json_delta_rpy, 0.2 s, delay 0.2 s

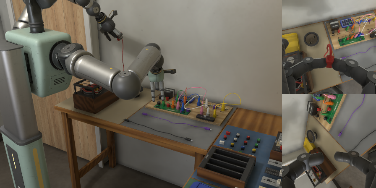R 478 -349 283, 55 44 -71, -48 -52 -70, 16, tips 0 -18 129, 23 102 130, 0 16 131, -23 102 129. L 527 -30 454, 64 -10 -77, -15 -99 1, 6, tips 0 14 128, 23 -77 145, 0 -10 130, -23 -77 145. Base. Camera -618 -1285 849, 66 63 -40, 68 -73 -3

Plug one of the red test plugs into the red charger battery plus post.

{"right": {"position": {"x": -0.4, "y": -0.1, "z": 0.1}, "grip": 0.12}, "left": {"position": {"x": -0.9, "y": -10.0, "z": -48.9}, "rotation": {"roll": 0.5, "pitch": 2.7, "yaw": 0.1}, "grip": 0.00}}
